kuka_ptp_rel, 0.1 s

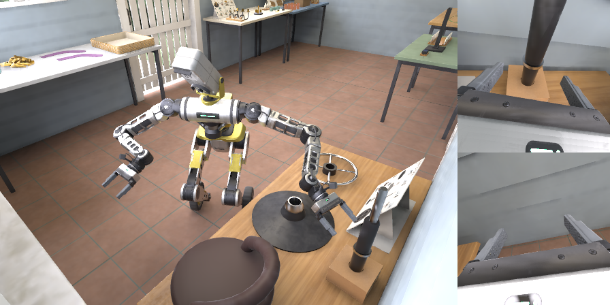R joints 30 60 -47 123 -8 -83 -96, 503 -357 234, 81 -47 -35, -50 -86 0, 110. L joints 42 75 -53 84 9 -50 -93, 540 629 229, 65 65 -38, 71 -71 0, 110. Torso joints 97. Base. Camera 1368 367 1094, -81 -17 -56, -19 98 -3

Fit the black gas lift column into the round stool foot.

R: GRIP(110.0)
L: PTP_REL {A1 0.27, A2 -0.42, A3 0.01, A4 -0.96, A5 0.07, A6 0.53, A7 -0.44}
